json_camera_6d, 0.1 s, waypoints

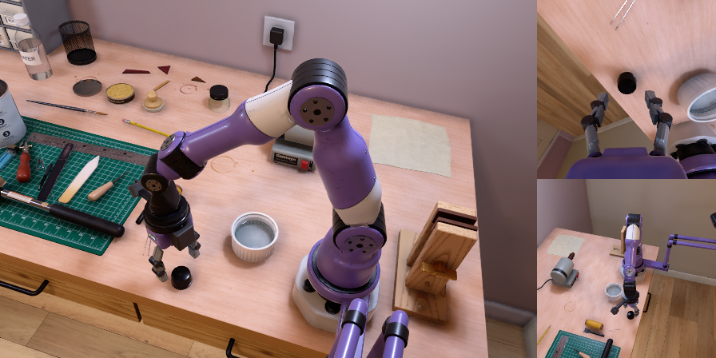R -155 144 727, -1 73 68, 69 -49 54, 56. Camera 691, 7 -69 -72
{"arm": {"position": [-0.155, 0.144, 0.727], "rotation": [-0.725, -0.479, 0.495, 0.688, -0.489, 0.536], "gripper": 0.056}}

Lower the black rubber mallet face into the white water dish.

{"arm": {"position": [-0.155, 0.148, 0.733], "rotation": [-0.724, -0.482, 0.493, 0.689, -0.486, 0.538], "gripper": 0.056}}
